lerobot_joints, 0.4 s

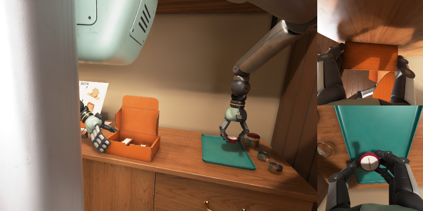R joints 88 61 -119 81 -58 3 29, 507 -482 71, 1 0 -100, 14 99 0, 44, tips 0 -32 145, 23 22 146, 0 29 147, -23 16 146. L joints 68 42 -120 89 -11 30 -49, 440 60 37, -13 -81 -57, 99 -16 0, 123, tips 0 75 145, 23 -66 147, 0 -66 147, -23 -66 146. Torso joints 833. Base. Camera -232 -190 354, 98 7 -21, 9 -99 6
{"right_j1.pos": 88.0, "right_j2.pos": 61.4, "right_j3.pos": -119.3, "right_j4.pos": 81.4, "right_j5.pos": -58.3, "right_j6.pos": 3.3, "right_j7.pos": 29.2, "right_grip.pos": 35, "right_thumb_x.pos": 0.0, "right_thumb_y.pos": -32.4, "right_thumb_z.pos": 144.7, "right_index_x.pos": 23.0, "right_index_y.pos": 21.5, "right_index_z.pos": 146.5, "right_middle_x.pos": 0.0, "right_middle_y.pos": 29.3, "right_middle_z.pos": 146.5, "right_ring_x.pos": -23.0, "right_ring_y.pos": 15.8, "right_ring_z.pos": 146.2, "left_j1.pos": 68.4, "left_j2.pos": 42.2, "left_j3.pos": -119.6, "left_j4.pos": 88.8, "left_j5.pos": -11.3, "left_j6.pos": 29.8, "left_j7.pos": -49.4, "left_grip.pos": 97, "left_thumb_x.pos": 0.0, "left_thumb_y.pos": 74.6, "left_thumb_z.pos": 144.9, "left_index_x.pos": 23.0, "left_index_y.pos": -65.5, "left_index_z.pos": 146.8, "left_middle_x.pos": 0.0, "left_middle_y.pos": -65.6, "left_middle_z.pos": 146.6, "left_ring_x.pos": -23.0, "left_ring_y.pos": -65.7, "left_ring_z.pos": 146.1, "t1.pos": 833.0, "forward.pos": 0.0, "left.pos": 0.0, "turn_left.pos": 0.0}

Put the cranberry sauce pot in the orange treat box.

{"right_j1.pos": 93.6, "right_j2.pos": 65.0, "right_j3.pos": -117.8, "right_j4.pos": 101.2, "right_j5.pos": -64.9, "right_j6.pos": -3.4, "right_j7.pos": 43.4, "right_grip.pos": 23, "right_thumb_x.pos": 0.0, "right_thumb_y.pos": -24.9, "right_thumb_z.pos": 143.7, "right_index_x.pos": 23.0, "right_index_y.pos": 17.2, "right_index_z.pos": 145.5, "right_middle_x.pos": 0.0, "right_middle_y.pos": 25.8, "right_middle_z.pos": 145.9, "right_ring_x.pos": -23.0, "right_ring_y.pos": 12.3, "right_ring_z.pos": 145.2, "left_j1.pos": 68.4, "left_j2.pos": 42.2, "left_j3.pos": -119.6, "left_j4.pos": 88.8, "left_j5.pos": -11.3, "left_j6.pos": 29.7, "left_j7.pos": -49.5, "left_grip.pos": 85, "left_thumb_x.pos": 0.0, "left_thumb_y.pos": 49.0, "left_thumb_z.pos": 151.8, "left_index_x.pos": 23.0, "left_index_y.pos": -46.2, "left_index_z.pos": 149.8, "left_middle_x.pos": 0.0, "left_middle_y.pos": -50.0, "left_middle_z.pos": 149.7, "left_ring_x.pos": -23.0, "left_ring_y.pos": -57.4, "left_ring_z.pos": 147.7, "t1.pos": 832.1, "forward.pos": 0.1, "left.pos": -0.1, "turn_left.pos": 0.0}
